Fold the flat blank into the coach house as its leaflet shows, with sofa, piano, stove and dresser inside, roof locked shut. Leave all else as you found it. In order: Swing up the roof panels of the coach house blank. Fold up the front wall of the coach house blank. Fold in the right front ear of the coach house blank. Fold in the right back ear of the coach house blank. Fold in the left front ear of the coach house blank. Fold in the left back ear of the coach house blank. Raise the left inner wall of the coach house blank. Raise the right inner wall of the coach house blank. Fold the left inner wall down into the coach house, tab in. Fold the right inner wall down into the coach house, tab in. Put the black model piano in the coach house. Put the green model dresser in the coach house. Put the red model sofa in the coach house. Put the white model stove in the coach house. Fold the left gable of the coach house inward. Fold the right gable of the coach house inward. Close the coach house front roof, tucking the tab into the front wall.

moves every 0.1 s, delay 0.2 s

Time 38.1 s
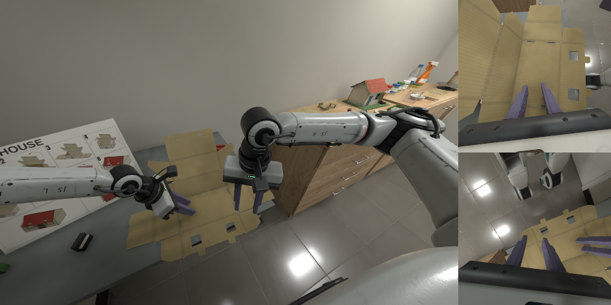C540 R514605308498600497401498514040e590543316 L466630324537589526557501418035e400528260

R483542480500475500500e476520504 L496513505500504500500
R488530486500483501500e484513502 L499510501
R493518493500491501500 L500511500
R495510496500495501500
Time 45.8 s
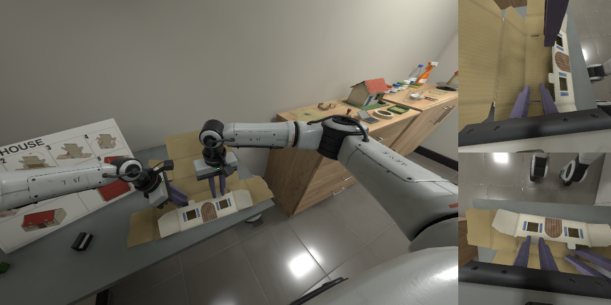C540 R491623334501600499406501465021e564550322 L460633333539590521547501412027e399539261

hold
R499499498
R502494492500500501513
R504488484
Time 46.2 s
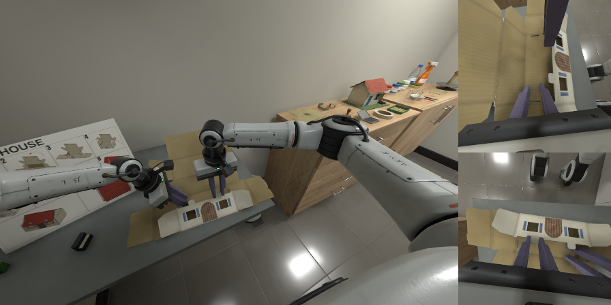C540 R491623334501600499406501465021e564550322 L460633333539590521547501412027e399539261

R507484478499500500523 L501510498
R507480477 L501505498
R508478481499501500506 L501499497499501500510
R508484489499507501500 L505497494499501501500
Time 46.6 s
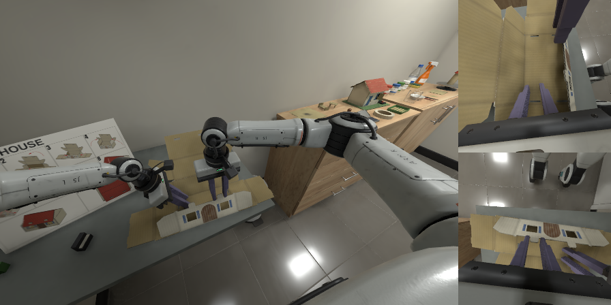C540 R493618327500600501406500465040e568548322 L460633332539590521547500412027e399539261

R508493496498516504506e516497497 L511497492499501501529
R512498501498528507500e529500494 L516498489499502502500
R516498503497538509506e536501491 L519500486499502502509
R519496503496544510500 L514504489
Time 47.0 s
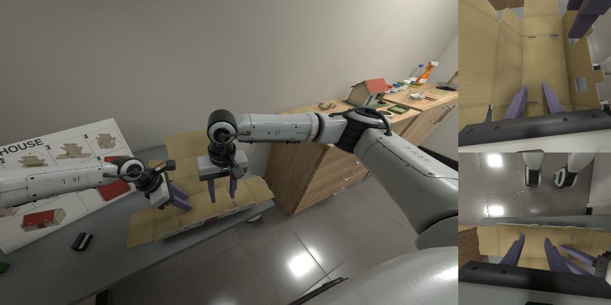C540 R497611322497600499403497477052e574546321 L463633330539590519546500411051e400537261

R519494504497546511506 L508507494500501501500
R519496504497547512500 L504509497
R520497505496546512505 L502509498
R522502505496542510500
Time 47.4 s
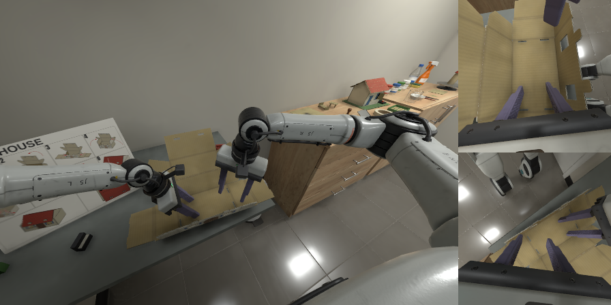C540 R504609323482598502410482540064e592546316 L469633326537591518544500410060e403534263

R522508505497537508500
R521521504498526506500
R519532503499514504500
R513537502499506501500
